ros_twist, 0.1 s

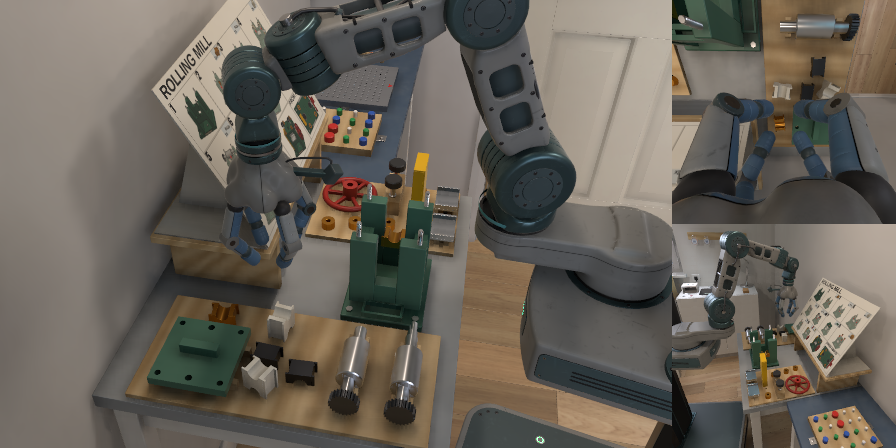R 534 211 184, -5 0 -100, 54 84 -3, 42, tips 0 -31 158, 30 0 157, 0 30 157, -30 0 158. Base. Camera 156 875 849, 30 -71 -63, -92 -39 0

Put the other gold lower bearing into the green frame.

twist: {linear: {x: 0.128, y: 0.178, z: -0.124}, angular: {x: -0.07, y: -0.08, z: -0.04}}
gripper: {position: 0.042}
thumb: {thumb_x: 0.000, thumb_y: 0.000, thumb_z: 0.000}
index: {index_x: 0.000, index_y: 0.000, index_z: 0.000}
middle: {middle_x: 0.000, middle_y: 0.000, middle_z: 0.000}
ring: {ring_x: 0.000, ring_y: 0.000, ring_z: 0.000}
cmd_vel: {linear: {x: 0.000, y: 0.000}, angular: {z: 0.00}}
